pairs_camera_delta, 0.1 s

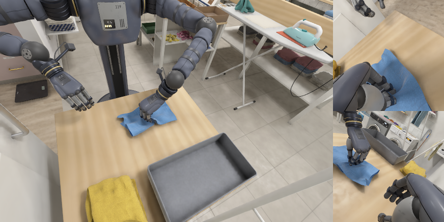R -318 -37 611, 16 62 77, 75 43 -50, 31, tips 15 24 124, 21 69 125, 4 70 125, -13 70 122, -28 72 109. L -89 20 710, -12 63 77, 89 -28 36, 0, tips 14 -37 126, 21 -52 126, 4 -50 126, -13 -47 122, -28 -49 109. Base. Camera 1389, 12 -62 -77

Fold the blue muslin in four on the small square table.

R: position x=+0 y=+1 z=+0 rotation rx=+0.0 ry=+0.1 rz=+0.0 grip=+1 thumb thumb_x=+0 thumb_y=+0 thumb_z=+0 index index_x=+0 index_y=+0 index_z=+0 ring ring_x=+0 ring_y=+0 ring_z=+0 little little_x=+0 little_y=+0 little_z=+0 | L: position x=+0 y=+1 z=+3 rotation rx=+0.2 ry=+0.1 rz=+0.0 thumb thumb_x=+7 thumb_y=-46 thumb_z=-26 index index_x=-3 index_y=+25 index_z=-13 middle middle_x=+1 middle_y=+13 middle_z=-8 ring ring_x=+0 ring_y=+1 ring_z=+0 little little_x=+0 little_y=-1 little_z=+0 | base forward=+0 left=+0 turn_left=+0.0
